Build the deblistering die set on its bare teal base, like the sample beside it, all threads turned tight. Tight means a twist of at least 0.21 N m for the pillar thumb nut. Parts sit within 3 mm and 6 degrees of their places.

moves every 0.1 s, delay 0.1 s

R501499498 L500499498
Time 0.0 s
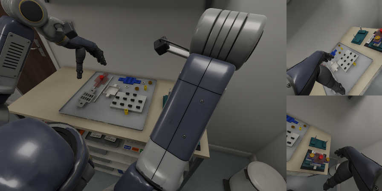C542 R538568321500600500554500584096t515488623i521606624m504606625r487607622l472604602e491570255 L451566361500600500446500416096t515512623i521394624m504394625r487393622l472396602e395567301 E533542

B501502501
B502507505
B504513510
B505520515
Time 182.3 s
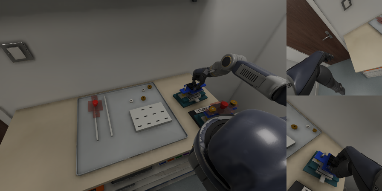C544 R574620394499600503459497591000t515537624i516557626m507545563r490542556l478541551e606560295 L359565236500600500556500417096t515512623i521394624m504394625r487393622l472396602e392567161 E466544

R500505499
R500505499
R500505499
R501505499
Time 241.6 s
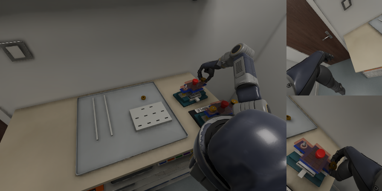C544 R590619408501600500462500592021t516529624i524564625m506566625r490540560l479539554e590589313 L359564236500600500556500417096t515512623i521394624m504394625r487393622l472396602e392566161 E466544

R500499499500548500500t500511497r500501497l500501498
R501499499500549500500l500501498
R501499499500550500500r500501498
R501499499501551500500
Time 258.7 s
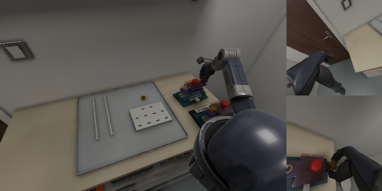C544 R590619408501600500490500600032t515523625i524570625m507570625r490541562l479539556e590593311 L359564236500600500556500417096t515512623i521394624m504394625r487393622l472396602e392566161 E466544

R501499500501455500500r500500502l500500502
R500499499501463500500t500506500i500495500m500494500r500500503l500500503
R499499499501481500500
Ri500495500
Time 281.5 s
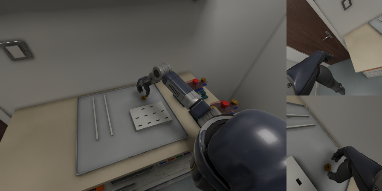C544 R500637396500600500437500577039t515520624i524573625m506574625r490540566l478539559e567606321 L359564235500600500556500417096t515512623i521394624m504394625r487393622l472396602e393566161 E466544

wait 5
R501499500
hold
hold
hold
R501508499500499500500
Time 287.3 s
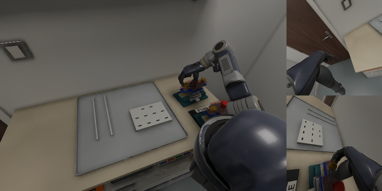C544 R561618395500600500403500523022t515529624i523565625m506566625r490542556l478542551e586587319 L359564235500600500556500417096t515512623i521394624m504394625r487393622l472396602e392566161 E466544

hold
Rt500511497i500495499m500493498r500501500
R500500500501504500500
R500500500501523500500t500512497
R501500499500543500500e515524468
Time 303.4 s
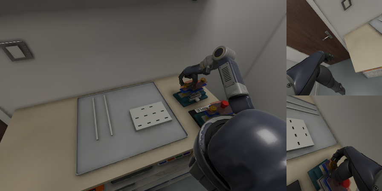C544 R561619395500600500406500534031t515524624i524570625m507570625r490541565l478539558e586590317 L359564236500600500556500417096t515512623i521394624m504394625r487393622l472396602e392566161 E466544

R501499499
Rt499499500i500496500m500496500
R501500499500503500500t500507498i499498499m500498499r500500499l500500499
R501501499500521500500t501517495i499494498m499493497r500500497l500500498
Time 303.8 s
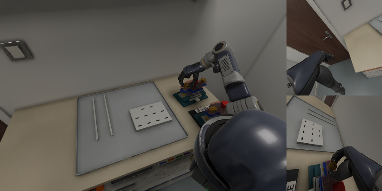C544 R561619395499600500403499523026t515526625i524566625m507567625r490540566l479539560e586588319 L359564235500600500556500417096t515512623i521394624m504394625r487393622l472396602e392566161 E466544

R501501499500543499500t502521494i499493498m499492497l501500497
R501499499500553500500i499493498m499492497r500500497e512528465
R501499499500555500500t502520493i498491497m500490496r500500497l501501497
R500499500500555500500t502521493i498490497m500489496r500500497
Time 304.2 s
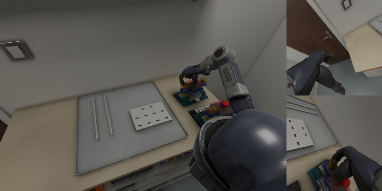C544 R561619395500600500435500576021t515530624i524566625m506566625r490540563l479539557e590598306 L359564236500600500556500417096t515512623i521394624m504394625r487393622l472396602e392566161 E466544

R500499500501554500500t502520493r500500497l500500498
R501499500501554500500i499491498r500500497l500500498
R501499500500555500500t502518494i499492498m499490496l500500498e489502513
R502499500500555500500t501517495m499491497r500501497l500501498
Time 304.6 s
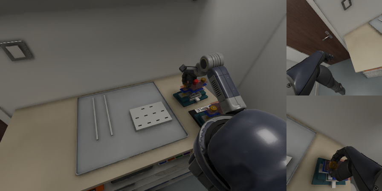C544 R561619395500600500510500600021t515530624i524565625m506566625r490540560l479539554e587603306 L359564236500600500556500417096t515512623i521394624m504394625r487393622l472396602e392566161 E466544

R502499500500555500500t501516495i499493498l500501498
R503499500500556500500t501513496i499494498m500493497r500501498e474491536
R503499499500555500500t500507498i499497499m500496498
R502499499500537499500t500503499i500499500m500498499
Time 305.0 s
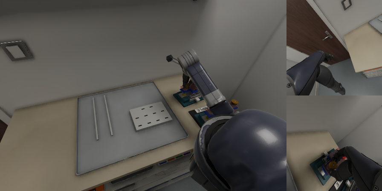C544 R561619395500600500585500552022t515528624i524565624m506566625r490541557l478541552e576600320 L359564235500600500556500417096t515512623i521394624m504394625r487393622l472396602e393566161 E466544

Rt500501500i500501500m500501500r500500501l500500501
R502499498500485500500t500499500i500502500m500502500e511501490
R502499498500460501500t500498500i500504500m500504500
R502500498500447500500m500503500e530509465
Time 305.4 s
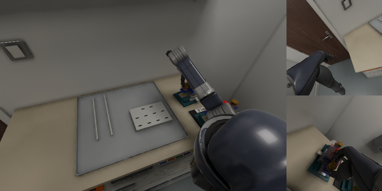C544 R561619395501600500583500556026t516526624i524567625m506567625r490541558l478541552e579601317 L359564235500600500556500417096t515512623i521394624m504394625r487393622l472396602e393566160 E466544

R501500499500443500500i500501500
R499500500500443500500t500498500r500500502l500500501
R498500500501443501500i500500501l500500502e517500477
R499500499501444501500l500500503
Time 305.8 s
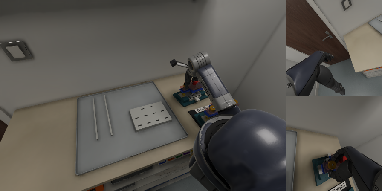C544 R561619395501600499515501599029t515525624i524569625m506570625r490541559l478541553e588602305 L359564236500600500556500417096t515512623i521394624m504394625r487393622l472396602e392566161 E466544

R501498499501445501500i500501500r500500502l500500503
R501498499501445501500m500501501
R500499500501445501500i500501500r500500502l500500502
R500499500501445501500r500500502
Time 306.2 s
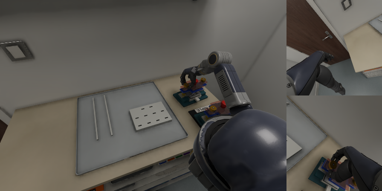C544 R562619395501600500437501578031t515524624i524570625m506570625r490541561l478541556e590596308 L359564236500600500556500417096t515512623i521394624m504394625r487393622l472396602e392566161 E466544

R500499500501445501500t500501500i500499500m500498500r500499505l501499503
R499498500501461501500t500504500i500495500m500495500e489473529
R500499499500484500500m500495500l501499502
R502500498500497500500t500499500i500496500m500496500
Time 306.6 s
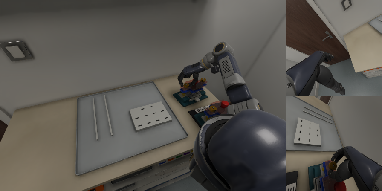C544 R561619395500600500403500524028t515525624i524568625m506568626r490540566l479540559e586587319 L359564235500600500556500417096t515512623i521394624m504394625r487393622l472396602e392566161 E466544

Rt500505499i499499499m500498499r500500499
Rt501514496i499495498m500494497r500500497l500500498
Rt502520494i499492497m500492496
Rt501517495i499493498r500500497l501500497
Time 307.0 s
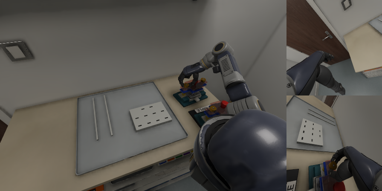C544 R561619395500600500403499523023t515528624i524565625m506566625r490540565l479539559e586587319 L359564235500600500556500417096t515512623i521394624m504394625r487393622l472396602e392566161 E466544

R500499499t501517495i499492498m500492497r500500497
Rt501519494i498491497m500490496r500500497l501501498
Rt501520494r500500497l500500498
Rr500500497l500500498
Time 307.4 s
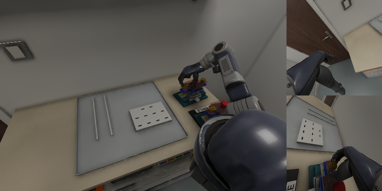C544 R561619395500600500403500523022t516529624i523565624m506565625r491540561l479540555e586587319 L359564235500600500556500417096t515512623i521394624m504394625r487393622l472396602e392566161 E466544

R499499499t501519494i499491498l500500498
Rt501518495r500501497l500501498
hold
Ri499492498m500491497l500501498
Rt500516495i499493498m500492497r499501499
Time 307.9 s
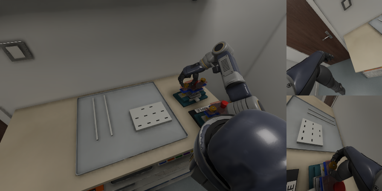C544 R561619395500600500403500523022t516528624i524564625m506565625r491540557l479541553e586587319 L359564236500600500556500417096t515512623i521394624m504394625r487393622l472396602e392566161 E466544

R500499499500507500500t500515496i499495499m500493498
R500500499500528500500r499501499l500501499
R500500499500546500500t501516495i499494498r500501499
R501499499500553500500r500502499e512525466
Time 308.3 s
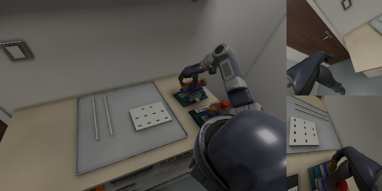C544 R561619395500600500424500565022t514528624i524564625m507566625r490542556l478542551e589594311 L359564236500600500556500417096t515512623i521394624m504394625r487393622l472396602e392566161 E466544

R500500499500553500500t502514496i499495498e505522474
R500500499500554500500t502513497i499495499e493525485
R501499499500555500500
R501499499500555500500t503515496i499494499m499491497
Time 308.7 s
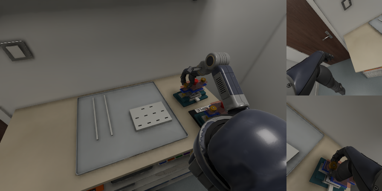C544 R561619395501600500485500599022t514529624i524565625m507566625r490543556l478542551e588603304 L359564236500600500556500417096t515512623i521394624m504394625r487393622l472396602e392566161 E466544

R501500499500556500500
R501500499500556500500t502513496e482498525
R502500499500556500500t501511497i499494498m500492497e482488532
R502500499500556500500t501510497
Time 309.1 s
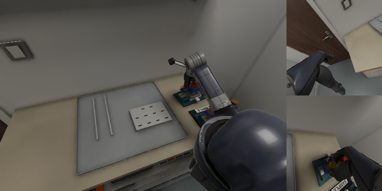C544 R561619395500600500571500571022t516529624i524565625m506566625r490543556l478542551e581602313 L359564235500600500556500417096t515512623i521394624m504394625r487393622l472396602e392566161 E466544

R502499499500550499500t500507498i499496499m500495498
R501499498500530499500t500503500i500499500m500499500
R501499498500506500500t499500500i500501500m500501500e499495504
R502499498499477501500t500499500i500503500m500503500
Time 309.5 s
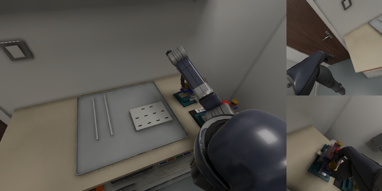C544 R561619395501600500591499542024t516527624i524566625m506567626r490543556l478542551e574599321 L359564235500600500556500417096t515512623i521394624m504394625r487393622l472396602e393566160 E466544

R502500498499454500500t500497500i500504500m500504500
R501500498500445500500e528510465
R500499499501443500500
R499499500501443501500
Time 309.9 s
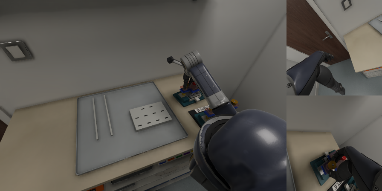C544 R561619395501600499539500592030t515525624i524570625m506571626r490543556l478542551e584603309 L359564235500600500556500417096t515512623i521394624m504394625r487393622l472396602e392566161 E466544

R500499500501444501500r500499502l500499501e517497480
R500499500501445501500t500499500r500497503l500500503
R501498500501445501500r500498506l500499503
R501498500501445501500r500499504l501498506
